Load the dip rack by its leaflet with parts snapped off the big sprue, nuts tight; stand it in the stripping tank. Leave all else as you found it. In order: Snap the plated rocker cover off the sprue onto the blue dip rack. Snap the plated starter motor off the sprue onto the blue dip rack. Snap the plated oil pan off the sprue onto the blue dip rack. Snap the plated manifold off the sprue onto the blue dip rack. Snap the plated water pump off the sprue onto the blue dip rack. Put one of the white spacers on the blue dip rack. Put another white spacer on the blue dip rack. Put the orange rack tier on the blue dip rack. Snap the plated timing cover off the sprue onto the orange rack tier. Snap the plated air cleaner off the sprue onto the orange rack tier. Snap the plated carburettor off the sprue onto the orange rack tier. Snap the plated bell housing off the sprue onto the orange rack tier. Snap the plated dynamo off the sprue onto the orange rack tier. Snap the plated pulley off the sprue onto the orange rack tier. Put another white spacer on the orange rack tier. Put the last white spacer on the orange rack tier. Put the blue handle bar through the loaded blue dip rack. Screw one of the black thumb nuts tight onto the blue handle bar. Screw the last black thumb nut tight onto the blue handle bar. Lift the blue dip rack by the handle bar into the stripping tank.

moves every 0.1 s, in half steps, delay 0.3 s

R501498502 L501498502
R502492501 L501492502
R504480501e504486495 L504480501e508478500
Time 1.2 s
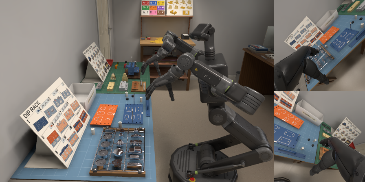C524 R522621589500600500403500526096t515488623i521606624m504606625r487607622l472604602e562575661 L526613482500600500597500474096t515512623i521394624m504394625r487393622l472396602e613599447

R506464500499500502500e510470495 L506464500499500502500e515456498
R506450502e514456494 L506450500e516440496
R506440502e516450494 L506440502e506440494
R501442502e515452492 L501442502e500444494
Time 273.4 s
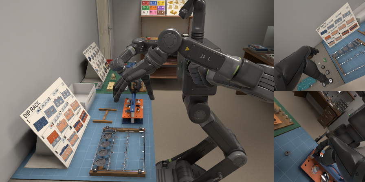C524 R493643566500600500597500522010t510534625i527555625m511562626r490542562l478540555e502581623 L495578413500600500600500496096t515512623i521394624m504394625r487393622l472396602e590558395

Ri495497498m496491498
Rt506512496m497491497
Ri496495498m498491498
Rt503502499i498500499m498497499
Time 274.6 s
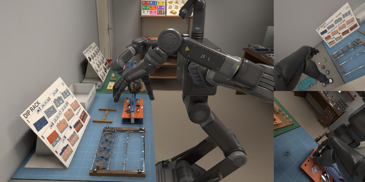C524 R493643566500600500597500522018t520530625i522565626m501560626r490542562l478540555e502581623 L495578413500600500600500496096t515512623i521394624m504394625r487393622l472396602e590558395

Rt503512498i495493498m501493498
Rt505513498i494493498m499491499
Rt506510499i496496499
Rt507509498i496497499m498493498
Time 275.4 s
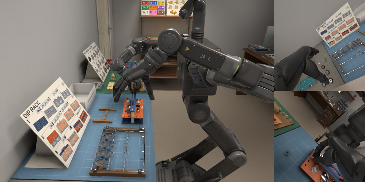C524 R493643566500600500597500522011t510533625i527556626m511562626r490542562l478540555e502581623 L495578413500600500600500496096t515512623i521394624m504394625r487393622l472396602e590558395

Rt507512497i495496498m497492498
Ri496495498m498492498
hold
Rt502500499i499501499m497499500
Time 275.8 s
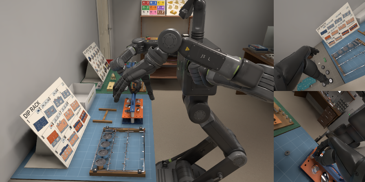C524 R493643566500600500597500522012t515533625i523560626m507559626r490542562l478540555e502581623 L495578413500600500600500496096t515512623i521394624m504394625r487393622l472396602e590558395

Rt502497499i500504499m495501500
Rt501496500i501503500m496503500
Rt497496500i505501500m500505500
Rt491497500i508496500m505507500
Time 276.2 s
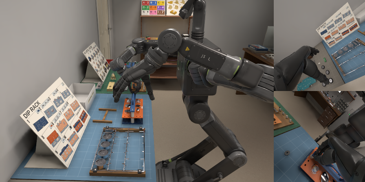C524 R493643566500600500597500522011t520533625i520562626m504556626r490542562l478540555e502581623 L495578413500600500600500496096t515512623i521394624m504394625r487393622l472396602e590558395

Rt488500500i510493500m509507500
Rt490502500i507492500m509505500
Rt495505500i502493500m506500500
Rt501510499i496493499m502495499
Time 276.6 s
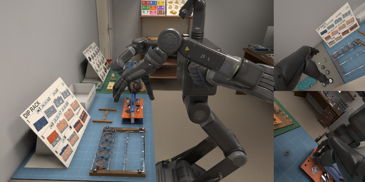C524 R493643566500600500598500522018t518529625i524564625m502561626r490542562l478540555e502581623 L495578413500600500600500496096t515512623i521394624m504394625r487393622l472396602e590558395

Rt504513498i494493498m500492498
Rt506510498i495496498m499492498
Rt506509498
Rt507509498i497497499m498493498
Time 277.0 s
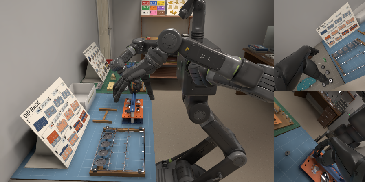C524 R493643566500600500598500522011t509533625i530555625m511564626r490542562l478540555e502581623 L495578413500600500600500496096t515512623i521394624m504394625r487393622l472396602e590558395

Rt507509498i496497499m497492498
Rt507510497i495498498m496492498
Rt507510497i495497498m495492498
Rt507511497i495497498m496491498
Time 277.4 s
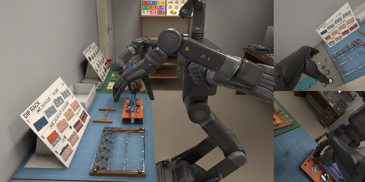C524 R493643566500600500597500522010t510534625i527556625m511562626r490542562l478540555e502581623 L495578413500600500600500496096t515512623i521394624m504394625r487393622l472396602e590558395

Ri496496498m497491498
Rt505512497i496495498
Rt503501499i498501499m498498499
Rt503498499i500503499m496500499
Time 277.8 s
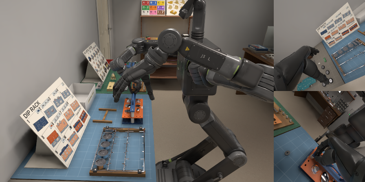C524 R493643566500600500597500522011t516533625i522560626m506559626r490542562l478540555e502581623 L495578413500600500600500496096t515512623i521394624m504394625r487393622l472396602e590558395

Rt502497500i501504500m496502500
Rt499497500i504502500m498503500
Rt493497500i507498500m503506500
Rt489499500i509494500m508507500
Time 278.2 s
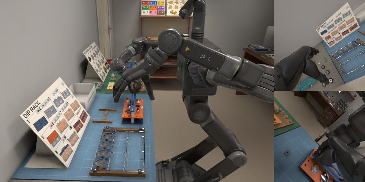C524 R493643566500600500597500522013t520532625i519563625m503557626r490542562l478540555e502581623 L495578413500600500600500496096t515512623i521394624m504394625r487393622l472396602e590558395

Rt488500500i508492500m510507500
Rt493503500i504493500m507502500
Rt499508499i499493499m504497499
Rt503512498i495493499m500492499
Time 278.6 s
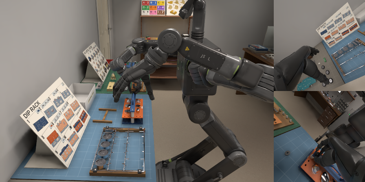C524 R493643566500600500598500522018t515529625i526563625m504562625r490542562l478540555e502581623 L495578413500600500600500496096t515512623i521394624m504394625r487393622l472396602e590558395

Rt504513498i494494499m499492499
Rt506509498i496497499m498492498
hold
Rt507509497i497498498m497492497
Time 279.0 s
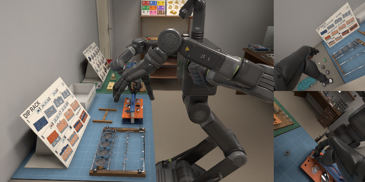C524 R493643566500600500598500522010t509534625i529554625m511563625r490542562l478540555e502581623 L495578413500600500600500496096t515512623i521394624m504394625r487393622l472396602e590558395

Rt507510497i496498498m496492497
Rt508510497i495498498m496492498
Rt507511497i495497498m496491498
Rt507511497i495497498m497491498
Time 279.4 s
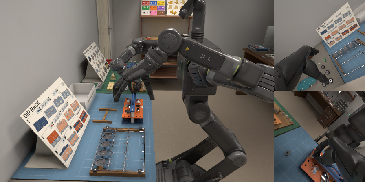C524 R493643566500600500597500522010t511534625i527556626m511562626r490542562l478540555e502581623 L495578413500600500600500496096t515512623i521394624m504394625r487393622l472396602e590558395

Rt505512497i496496498m498491498
Ri497495498
Rt502500500i499502500m497499500
R499500503t502497500i501504500m495501500
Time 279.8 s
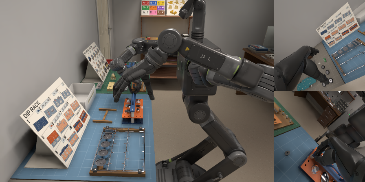C524 R493643566500600500597500522012t517533625i522560625m506559626r490542562l478540555e502581623 L495578413500600500600500496096t515512623i521394624m504394625r487393622l472396602e590558395

Ri502504500m496502500
Rt496497499i506500499m501505499
Rt491498500i508496500m506507500
Rt487500500i509493500m510507500
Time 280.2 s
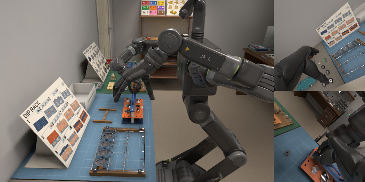C524 R493643566500600500597500522013t520532625i519563625m502557626r490542562l478540555e502581623 L495578413500600500600500496096t515512623i521394624m504394625r487393622l472396602e590558395

Rt490502500i506493500m508504500
Rt496506499i501493499m505498499
Rt502511498i496493499m501494498
Rt505513498i494493499m499491499
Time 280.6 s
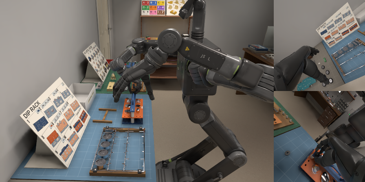C524 R493643566500600500598500522019t513529625i528561625m506564626r490542562l478540555e502581623 L495578413500600500600500496096t515512623i521394624m504394625r487393622l472396602e590558395

Rt506510498i496496499m499492498
Rt506509498i497497499
Rt507509498i497497499m498493498
Rt507510497i496498498m496492497
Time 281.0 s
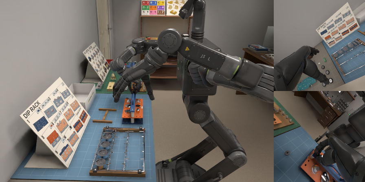C524 R493643566500600500598500522009t509534625i528555625m511563625r490542562l478540555e502581623 L495578413500600500600500496096t515512623i521394624m504394625r487393622l472396602e590558395

Rt508510497i495498498m496492498
Rt508511497i495498498m496491498
Rt507511497i495497498m496491498
Rt506512496i496496498m497490497
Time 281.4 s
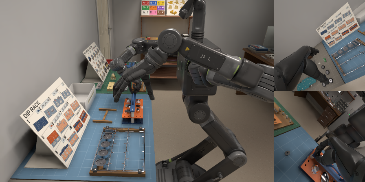C524 R493643566500600500597500522010t511534625i526556626m510561626r490542562l478540555e502581623 L495578413500600500600500496096t515512623i521394624m504394625r487393622l472396602e590558395

Ri496495498
Rt503501500i498501500m498498500
Rt503498500i500503500m496500500
Rt502497500i502504500m496502500
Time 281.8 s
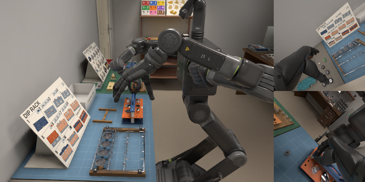C524 R493643566500600500597500522012t518533625i521561625m505558626r490542562l478540555e502581623 L495578413500600500600500496096t515512623i521394624m504394625r487393622l472396602e590558395

Rt498497499i505501499m499504499
Rt492497500i508498500m504507500
Rt488499500i509494500m508507500
Rt488501500i507493500m509506500
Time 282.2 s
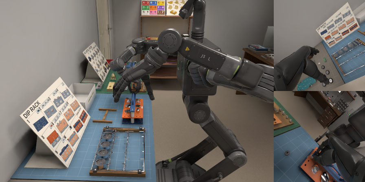C524 R493643566500600500597500522015t521531625i520564626m501557626r490542562l478540555e502581623 L495578413500600500600500496096t515512623i521394624m504394625r487393622l472396602e590558395

Rt494505499i503493499m507501499
Rt500509499i498493499m503495499
Rt504513498i495493499m500492499
Rt507511499m498491499
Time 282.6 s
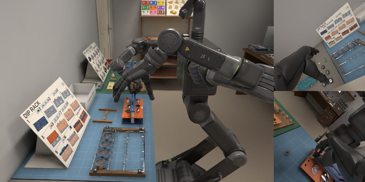C524 R493643566500600500598500522019t510529625i530560626m508565626r490542562l478540555e502581623 L495578413500600500600500496096t515512623i521394624m504394625r487393622l472396602e590558395

Ri496496499m498492498
Rt507510498i496497499
Rt507510497i496497498m497492497
Rt507511497i496497498m496492498
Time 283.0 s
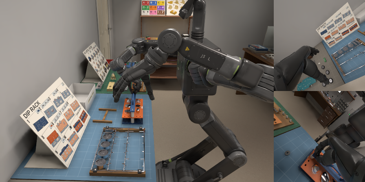C524 R493643566500600500598500522010t509534625i528555625m511563626r490542562l478540555e502581623 L495578413500600500600500496096t515512623i521394624m504394625r487393622l472396602e590558395

Rt507511497i496497498m496491498
Rt507512497i495497498m496491498
Ri495496498m497491498
Rt505512497i496495498
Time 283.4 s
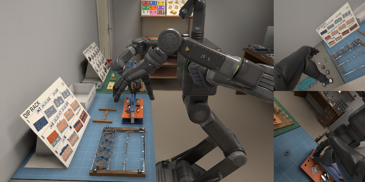C524 R493643566500600500597500522012t512533625i525558626m509561626r490542562l478540555e502581623 L495578413500600500600500496096t515512623i521394624m504394625r487393622l472396602e590558395

Rt503502499i498500499m498498499
Rt503499499i500502499m496500499
Rt503497499i501503499m495502499
Rt501497500i503502500m497503500
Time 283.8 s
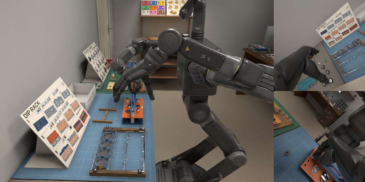C524 R493643566500600500597500522011t518533626i520562626m505557626r490542562l478540555e502581623 L495578413499600500600501496096t515512623i521394624m504394625r487393622l472396602e590558395

Rt495497500i506499500m502506500
R501500502t490498500i509495500m507507500
Rt487500500i509492500m510506500
Rt491503500i505493500m508503500
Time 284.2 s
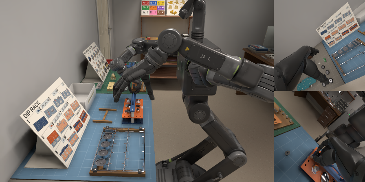C524 R493643566500600500597500522016t521531625i520565625m500558625r490542562l478540555e502581623 L495578413500600500600500496096t515512623i521394624m504394625r487393622l472396602e590558395

Rt497507499i499493499m505498499
Rt503512498i495493499m501493499
Rt505513498i494493499m499491499
Rt507510498i496496499
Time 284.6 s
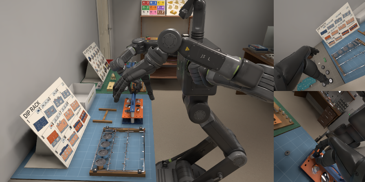C524 R493643566500600500598500522017t508530625i531558625m509565625r490542562l478540555e502581623 L495578413500600500600500496096t515512623i521394624m504394625r487393622l472396602e590558395

Rm498493498
Rt508510498i497497498m497493498
Rt508510497i496497498
Rt508511497i495497498m496492498
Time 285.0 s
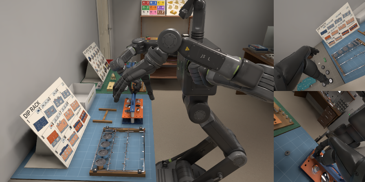C524 R493643566501600500597500522010t508534625i527556626m511561626r490542562l478540555e502581623 L495578413500600500600500496096t515512623i521394624m504394625r487393622l472396602e590558395

Rt507511497i495496498m496492498
Rt507512497i495496498m496492498
Ri496495498m497492498
Ri497495498
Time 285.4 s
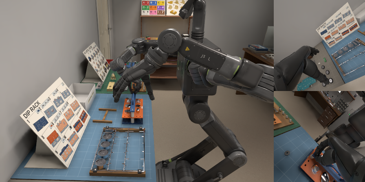C524 R493643566500600500597500522012t513533625i525559626m509560626r490542562l478540555e502581623 L495578413500600500600500496096t515512623i521394624m504394625r487393622l472396602e590558395

Rt502500499i499501499m498500500
Rt503497499i500504499m496502500
Rt502496499i502504499m496503500
Rt497497500i505501500m500505500
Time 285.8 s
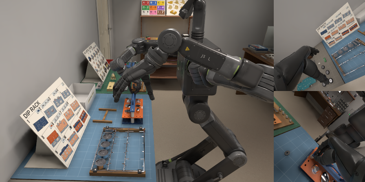C524 R493643566500600500597500522010t519533625i520562626m504555626r490542562l478540555e502581623 L495578413500600500600500496096t515512623i521394624m504394625r487393622l472396602e590558395

Rt491498500i508497500m505507500
Rt487500500i509493500m509508500
Rt490502500i506492500m509505500
Rt495505500i502493500m506500500
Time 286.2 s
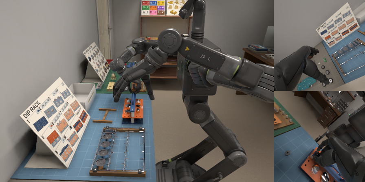C524 R493643566500600500598500522017t521530624i522565625m500558626r490542562l478540555e502581623 L495578413500600500600500496096t515512623i521394624m504394625r487393622l472396602e590558395

Rt501510499i497493499m502494499
Rt504513498i495493498m500491498
Rt506510498i495496499m499492498
Rt506509498
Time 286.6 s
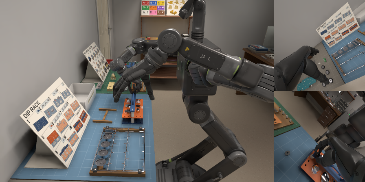C524 R493643566500600500598500522015t508531625i530557625m510565626r490542562l478540555e502581623 L495578413500600500600500496096t515512623i521394624m504394625r487393622l472396602e590558395

Rt507509498i496497499m498493498
Rt507510497i496497498m497493498
Rt507510497i496497498m496492498
Rt507511497i495497498m496492498
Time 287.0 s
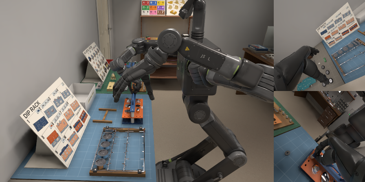C524 R493643566500600500597500522010t510534625i527556625m511561625r490542562l478540555e502581623 L495578413500600500600500496096t515512623i521394624m504394625r487393622l472396602e590558395

Rt507511497i495497498m496492498
Rt506512497m497491498
Ri497495498m498492498
Rt503501500i498501500m498498500
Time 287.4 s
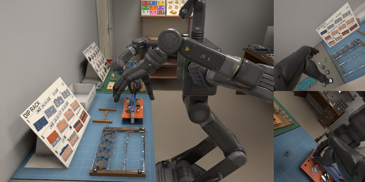C524 R493643566500600500597500522011t514533625i524559626m508560626r490542562l478540555e502581623 L495578413500600500600500496096t515512623i521394624m504394625r487393622l472396602e590558395

Rt503498500i500503500m496500500
Rt503497500i501504500m496502500
Rt500497499i503502500m498504500
Rt494497500i507499500m503506500
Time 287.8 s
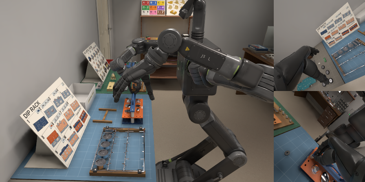C524 R493643566500600500597500522011t519533625i520561626m504556626r490542562l478540555e502581623 L495578413500600500600500496096t515512623i521394624m504394625r487393622l472396602e590558395

Rt488499500i509494500m508507500
Rt487501500i508492500m510506500
Rt492504499i504493499m507502499
Rt499508499i499494499m503497499
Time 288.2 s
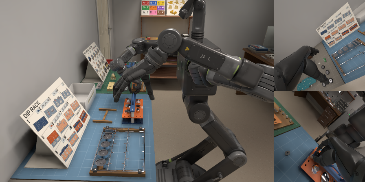C524 R493643566500600500597500522018t520529625i523564626m501560626r490542562l478540555e502581623 L495578413500600500600500496096t515512623i521394624m504394625r487393622l472396602e590558395

Rt504512498i495493498m500493498
Rt505512498i494494499m499492499
Rt506509498i496497499m499493498
Rt507509498m498493498
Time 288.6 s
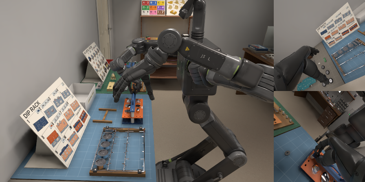C524 R493643566500600500598500522013t508532625i530556625m511564625r490542562l478540555e502581623 L495578413500600500600500496096t515512623i521394624m504394625r487393622l472396602e590558395

Ri497497499
Rt508510497i496498498m496492498
Rt508510497i495498498m496492498
Rt508511497i495497498m496492498
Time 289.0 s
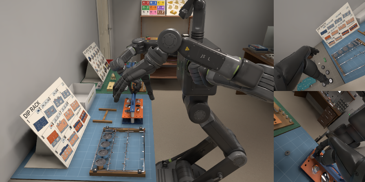C524 R493643566500600500597500522010t510534625i527556625m511561625r490542562l478540555e502581623 L495578413500600500600500496096t515512623i521394624m504394625r487393622l472396602e590558395

Ri495496498m497491498
Rt505512497i496496498
Rm499492498
Rt503500500i499502500m497499500
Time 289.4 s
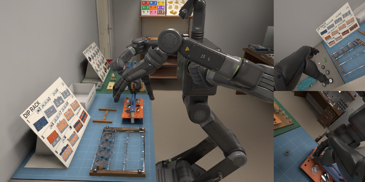C524 R493643566500600500597500522012t515533625i523559625m507559626r490542562l478540555e502581623 L495578413500600500600500496096t515512623i521394624m504394625r487393622l472396602e590558395

Rt503497500i501505500m495501500
R499500503i502504500m496503500
Rt497497499i506501500m501505500
Rt490498499i508496500m506507500
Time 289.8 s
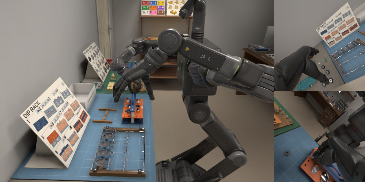C524 R493643566500600500597500522012t519532625i519562625m504556626r490542562l478540555e502581623 L495578413500600500600500496096t515512623i521394624m504394625r487393622l472396602e590558395

Rt487500500i509492500m510507500
Rt490502500i506492500m508504500
Rt496506499i501493499m505499499
Rt502511498i496493498m501494498
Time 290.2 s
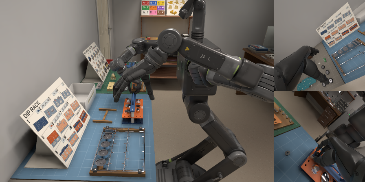C524 R493643566500600500598500522018t517529625i525564626m503561626r490542562l478540555e502581623 L495578413500600500600500496096t515512623i521394624m504394625r487393622l472396602e590558395

Rt505513498i494493498m500492498
Rt506510498i496496499m499492498
Rt506509498i496497499
Rt507509498i497497499m497493498
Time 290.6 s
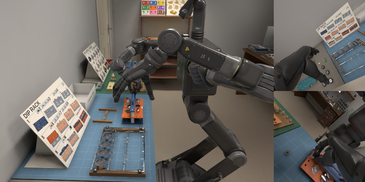C524 R493643566500600500598500522011t508534624i529555625m511563625r490542562l478540555e502581623 L495578413500600500600500496096t515512623i521394624m504394625r487393622l472396602e590558395

Rt507509498i496498499m497492498
Rt508510497i496498498m496492498
Rt508511497i495498498m496491498
Ri495497498m496491498
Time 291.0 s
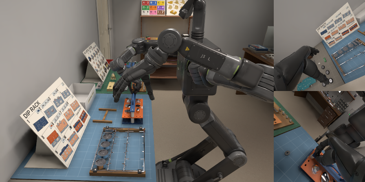C524 R493643566500600500597500522010t510534625i526556625m511562625r490542562l478540555e502581623 L495578413500600500600500496096t515512623i521394624m504394625r487393622l472396602e590558395

Rt506512497i495496498m497491498
hold
Rt503501500i498501500m498498500
Rt503498500i500504500m496501500
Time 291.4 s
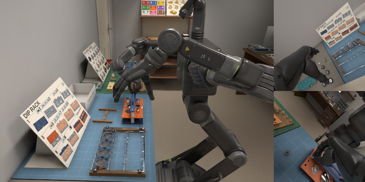C524 R493643566500600500597500522012t516533625i522560626m506559626r490542562l478540555e502581623 L495578413500600500600500496096t515512623i521394624m504394625r487393622l472396602e590558395

Rt502497499i501504499
Rt499497499i504502499m499504499
Rt493497500i508498500m504506500
Rt488499500i510494501m508508500
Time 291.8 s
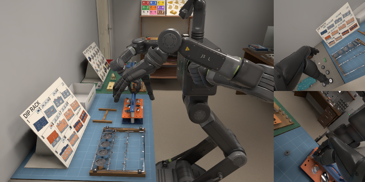C524 R493643566500600500597500522013t520532626i519563626m502557626r490542562l478540555e502581623 L495578413500600500600500496096t515512623i521394624m504394625r487393622l472396602e590558395

Rt488501500i508492500m509506500
Rt494505499i503492499m507501499
Rt500509499i497493499m503495499
Rt504513498i494493499m500492499
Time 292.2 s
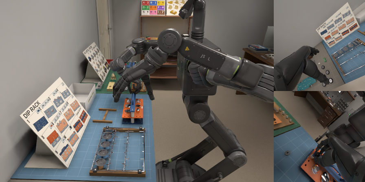C524 R493643566500600500598500522019t515528625i527563626m504563626r490542562l478540555e502581623 L495578413500600500600500496096t515512623i521394624m504394625r487393622l472396602e590558395

Rt506511498m499491498
Rt506509498i497497499
Rt506509498i497497499m498492498
Rt507510498i496498498m497492498
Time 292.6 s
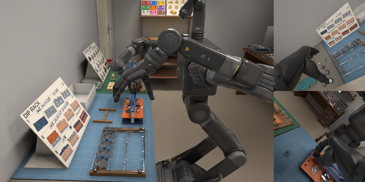C524 R493643566500600500598500522010t509534624i528555625m511563626r490542562l478540555e502581623 L495578413500600500600500496096t515512623i521394624m504394625r487393622l472396602e590558395

Rt507510497i496498498m496492498
Rt508511497i495498498m495491498
Ri495497498
Rt507512496i495496498m497491497
